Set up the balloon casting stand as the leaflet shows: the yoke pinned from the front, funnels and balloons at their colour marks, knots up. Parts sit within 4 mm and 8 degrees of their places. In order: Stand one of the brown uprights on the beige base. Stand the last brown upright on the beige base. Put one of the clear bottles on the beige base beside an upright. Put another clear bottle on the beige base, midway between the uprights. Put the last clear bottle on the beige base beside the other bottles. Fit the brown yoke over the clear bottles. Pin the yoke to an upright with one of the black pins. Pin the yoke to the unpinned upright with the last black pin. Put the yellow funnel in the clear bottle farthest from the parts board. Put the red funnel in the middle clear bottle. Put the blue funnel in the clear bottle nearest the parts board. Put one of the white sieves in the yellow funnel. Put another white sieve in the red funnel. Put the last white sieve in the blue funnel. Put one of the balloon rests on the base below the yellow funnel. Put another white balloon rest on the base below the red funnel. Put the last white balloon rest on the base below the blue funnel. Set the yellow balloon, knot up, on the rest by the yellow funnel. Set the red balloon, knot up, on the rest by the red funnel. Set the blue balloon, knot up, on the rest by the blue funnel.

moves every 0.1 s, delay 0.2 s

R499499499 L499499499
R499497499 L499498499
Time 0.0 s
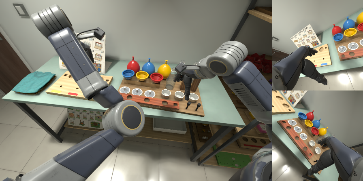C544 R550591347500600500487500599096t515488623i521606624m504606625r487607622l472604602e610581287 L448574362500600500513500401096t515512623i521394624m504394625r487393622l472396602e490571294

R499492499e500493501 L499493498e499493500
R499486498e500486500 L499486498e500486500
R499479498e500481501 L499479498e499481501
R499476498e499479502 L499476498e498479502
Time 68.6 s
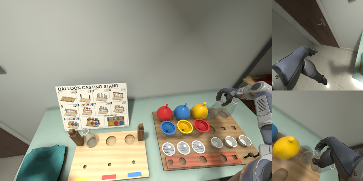C544 R634644372500600500493500600027t515525625i523567625m506567626r490540566l478539560e608599276 L326575240500600500587500451096t515512623i521394624m504394625r487393622l472396602e385556279

Rt502516496i499496498m500494497r500500497l501500497
Rt502519495i499495498m500493497
Rt501514497m500494498r500500497
R500494499t501512497r500500497l501500498
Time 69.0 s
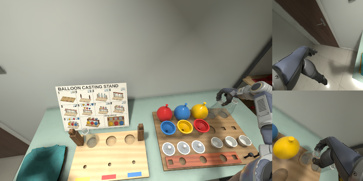C544 R634644372500600500493500600025t515527624i523566625m506567625r490540564l479539558e608599276 L326575240500600500587500451096t515512623i521394624m504394625r487393622l472396602e385556279

R500485499m500493498r500500497l501500498
R500472499r500500497l500500498e507488499
R499462499500499500500r500500497l500500498
R496454499501498500500
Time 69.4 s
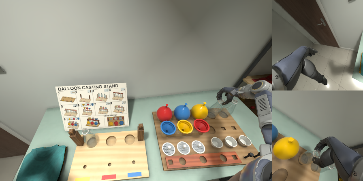C544 R634640372500600500493500600024t515527624i523566625m507567625r490540561l479539555e610597275 L326575240500600500587500451096t515512623i521394624m504394625r487393622l472396602e385556279

R492449500501498500500t500512497r500501498l500501498
R487448501501498499500
R481449502502497498500e508480503
R475452501503497498500t501512497r499501499l500501499
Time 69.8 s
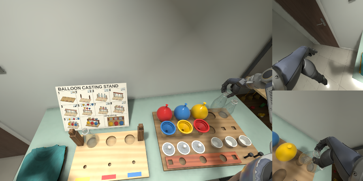C544 R631620372501600501490499600024t515527624i523566625m507566625r490540558l479540553e613590276 L326575240500600500587500451096t515512623i521394624m504394625r487393622l472396602e385556279

R469456500504497498500
R462462500505497498500t501513497m499493497r500501499l500501499
R457469500505497498500r500501499
R452476498505497499500e499499502
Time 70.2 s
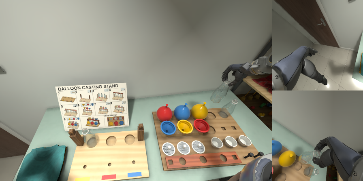C544 R619600374504600507486494599024t515528624i523566625m507567625r490541557l478541552e615585277 L326575240500600500587500451096t515512623i521394624m504394625r487393622l472396602e385556279

R449483496506496499500t501515496i499493498m500492497r500501499e498503501
R448490494506496499500t501512497i500495499m500494498e496508502
R447494494506496500500t501513497i500494499m500493498e495510503
R446497493506496500500t501515496m500492497e494510505
